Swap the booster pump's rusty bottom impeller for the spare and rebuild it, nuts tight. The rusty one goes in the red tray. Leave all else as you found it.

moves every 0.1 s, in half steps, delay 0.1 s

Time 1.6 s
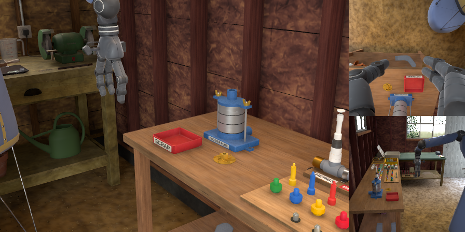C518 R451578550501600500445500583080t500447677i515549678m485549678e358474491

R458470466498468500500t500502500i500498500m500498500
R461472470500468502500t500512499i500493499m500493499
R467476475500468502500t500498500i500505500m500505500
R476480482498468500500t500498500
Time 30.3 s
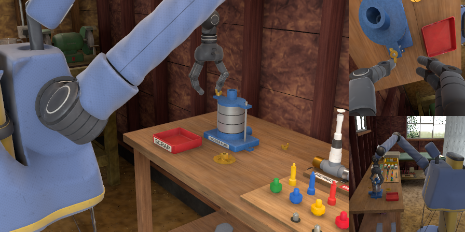C518 R532597627500600500403500476051t500461677i515534678m485534678e538484519

R479498452t500504499
R507498449t500505499e510500452
R532498461
R547498483t500502500
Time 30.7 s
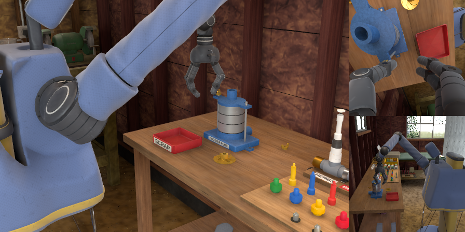C518 R531596617500600500403500476045t500467676i515534678m485534678e540483509

R546500513
R539498536t500497501
R511498550
R483496554t500495501e489498550
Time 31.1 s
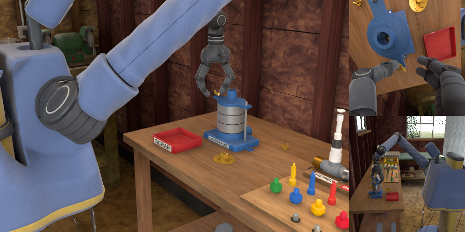C518 R539597621499600500403499476043t500468676i515534678m485534678e541485512

R459496539t500496501e487494536
R445496516
R448496484t500501500
R460496461t500503499
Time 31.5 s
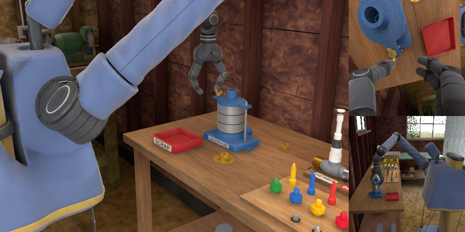C518 R530597626500600500403500476051t500460678i515534678m485534678e538483518

R486498451t500504499
R513498454
R536498472
R547498492e505504489
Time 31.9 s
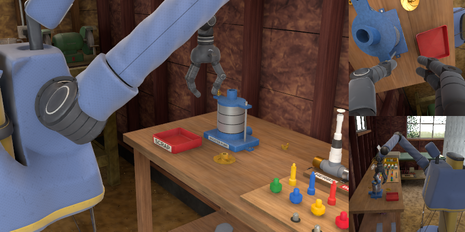C518 R530597617500600500403500476047t500464677i515534678m485534678e540484510

R538498512
R524496521
R512496523
R504498517
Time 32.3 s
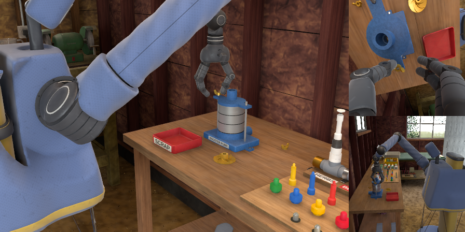C518 R538597619499600500403499476047t500464677i515534678m485534678e540484511

R501498509
hold
hold
hold
R507496499
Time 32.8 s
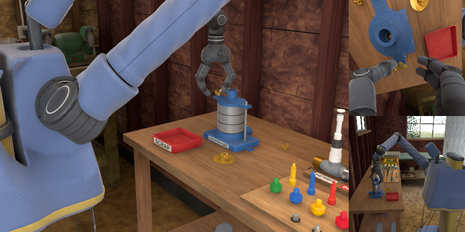C518 R539597621500600500403500476047t500464677i515534678m485534678e540485513

R518496499
R517496512
R509498524
R502500527
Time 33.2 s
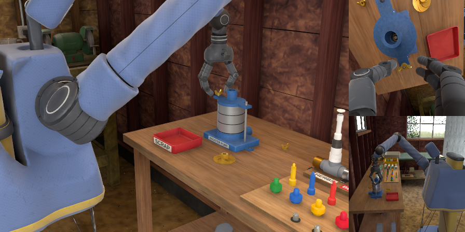C518 R542596622500600500403500476047t500464677i515534678m485534678e540485515

R493502521
R493500512
hold
hold
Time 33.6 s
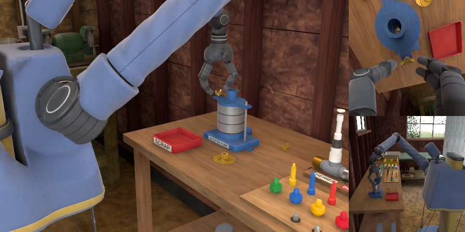C518 R542597626500600500403500476047t500464677i515534678m485534678e540486518

Rt500504500i500496500m500496500
Rt500512500i500488500m500488500
Rt500509500i500492500m500493500
Rt500503499i500497499m500498499
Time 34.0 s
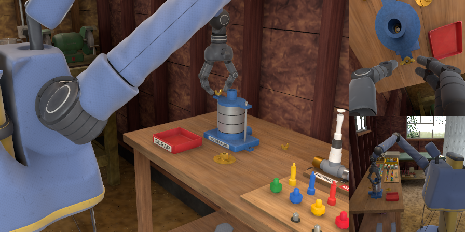C518 R542597626500600500403500476034t500471677i515528678m485528678e540486517

Rt500505498i500495498m500497499
Rt500510496i500492497m500494498
Ri500492498
Rt500508498i500491498m500494499
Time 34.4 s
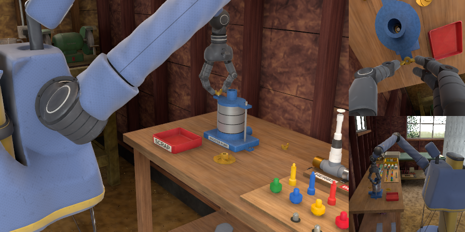C518 R542597626500600500403500476029t500474676i515527677m485524677e540486517

hold
Ri500490498
Rt500508498
Ri500489498m500499500
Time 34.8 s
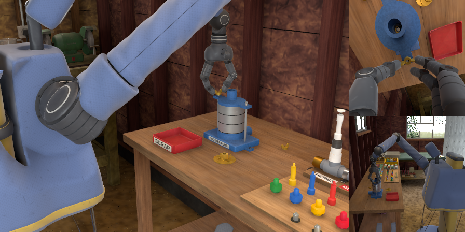C518 R542597626500600500403500476025t500475675i515527678m485519676e540486517

R497490501
R497482501
R496474500t500508498i500488497m500499500e490488498
R496468500e486484498
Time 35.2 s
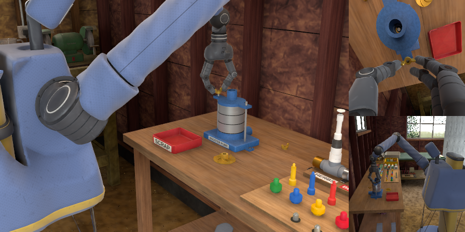C518 R542595626500600500403500476025t500476676i515528679m485518676e540485517

R488464508
R479468517t500508498i500487496m500499500
R464494533
R451526544
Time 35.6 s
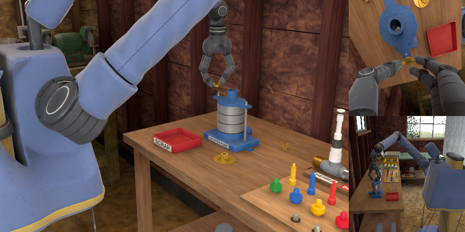C518 R540589628500600500403500476024t500476676i515528679m485517676e536481518

R445554548
R445568548e511532559
R448576545e513536560
R452580540e519544558
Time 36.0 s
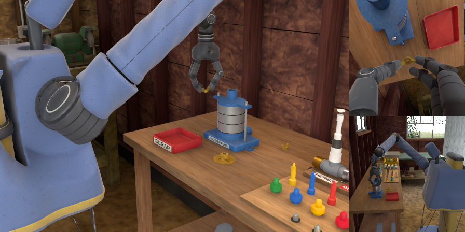C518 R528601639500600499403500476024t500476676i515527678m485517676e537487534

R459586535e522550555
R466590529e521554553
R470594524e521556548
R478592517e521558542
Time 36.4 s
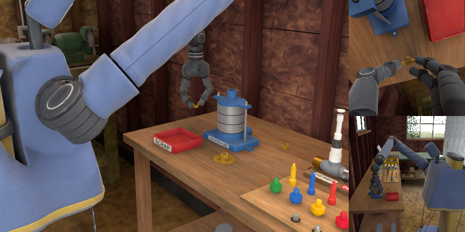C518 R521618645500600499403500476024t500476676i515527678m485517676e540495543

R487578510e521550531
R494560504e517540521
R496538500
R496522500
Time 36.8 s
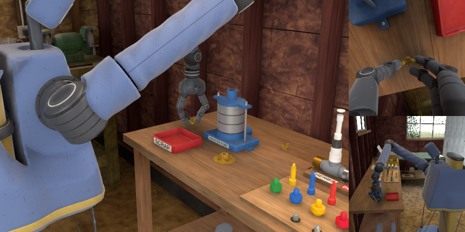C518 R518636648500600499403500476024t500476676i515527678m485517676e543505551

R497508501
hold
hold
Rt500506498i500489497
R498494499t500502499i500496499
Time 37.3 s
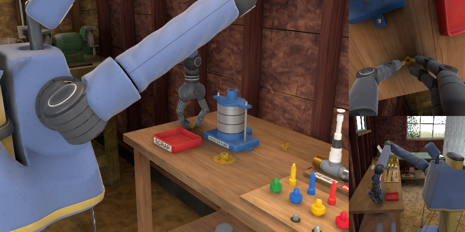C518 R518639648500600500403500476024t500476676i515527678m485517676e544507552

Rt500499500i500501500m500501500
R497494501t500498500i500502500m500502500
Rt500497500i500503500m500504500
R497492501t500496500i500504500m500505500
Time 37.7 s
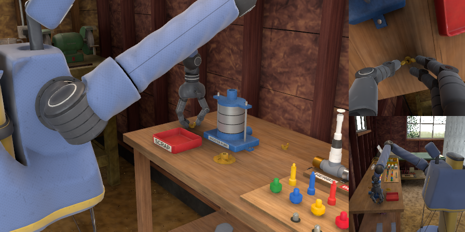C518 R518639648500600500403500476028t500473676i515530679m485518676e544507551

R498472499t500490500i500509499m500514501
R498448499i500506500m500514502
R502424494i500503500m500512502e486460477
R507408490e482450466
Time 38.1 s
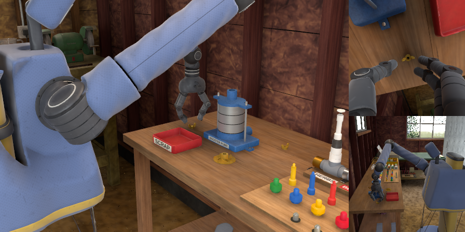C518 R518629647500600500403500476048t500464676i515537678m485532678e542501548

R515402480e482450455
R524406469m500502500e486454446
R534410462e490458441
R539416456e492462438
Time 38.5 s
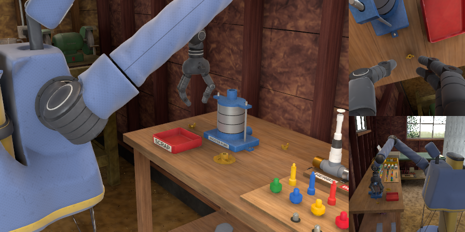C518 R524608641500600501403500476050t500463676i515536678m485535678e539490535

R544424449e493468436
R548430444e494470434
R551434442e494474434
R555440439e494478434
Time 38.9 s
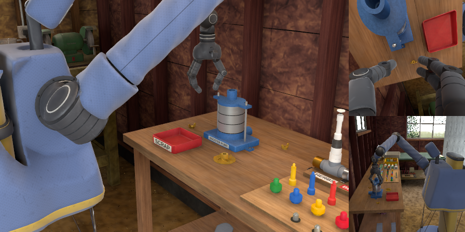C518 R533594631500600501403500476050t500463676i515536678m485536678e538484524

R557448433e494482434
R557454433
R556466435
R552482440
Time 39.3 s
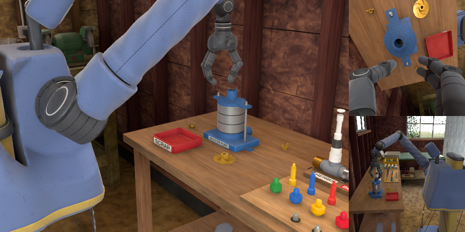C518 R548583614500600501403500476050t500463676i515536678m485536678e537480504

R535506459
R518528479e512512488
R504546495
R498554499
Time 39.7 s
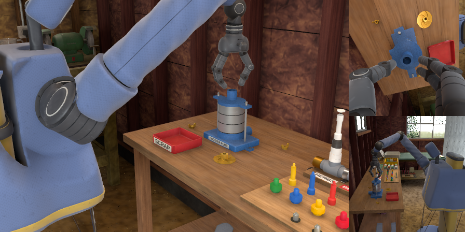C518 R553589608500600500403500476050t500463676i515536678m485536678e539482500

R496546500
R497528501
R497510501
hold
